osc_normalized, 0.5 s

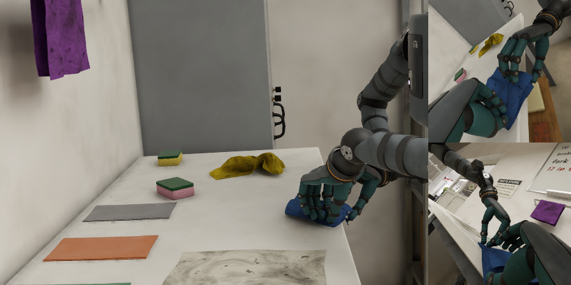R 259 12 14, 49 66 -57, 34 46 82, 50, tips 15 14 125, 21 79 126, 4 79 125, -12 80 122, -27 81 110. L 305 92 20, 9 -19 -98, -41 89 -21, 3, tips 15 -38 124, 21 -56 125, 4 -56 125, -12 -57 121, -28 -59 109. Camera 380 1201 401, 13 -97 -19, -99 -11 -8

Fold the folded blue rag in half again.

[0.064, -0.017, -0.008, 0.000, 0.000, 0.000, -0.05, 0.000, 0.000, 0.000, 0.000, 0.000, 0.000, 0.000, 0.000, 0.000, 0.000, 0.000, 0.000, 0.000, 0.000, 0.000, -0.002, 0.001, 0.001, 0.000, 0.000, 0.000, 0.85, 0.000, 0.007, 0.001, 0.000, 0.000, 0.000, 0.000, 0.000, 0.000, 0.000, 0.000, 0.000, 0.000, 0.000, 0.000]
